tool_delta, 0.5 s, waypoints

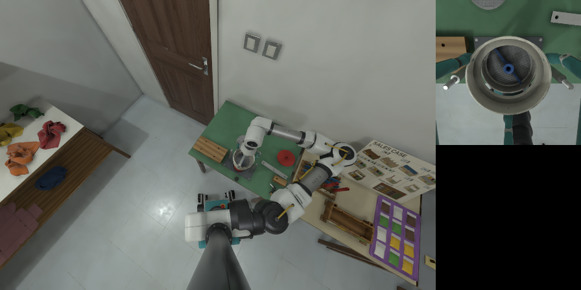R 159 871 286, 0 100 0, 49 0 -87, 126, tips 0 -69 199, 60 35 199, -60 35 200. Base. Camera 1079, 0 92 39, 100 0 0

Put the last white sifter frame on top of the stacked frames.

R500500527500500500485t500529500i462476498m538476498 B500500500
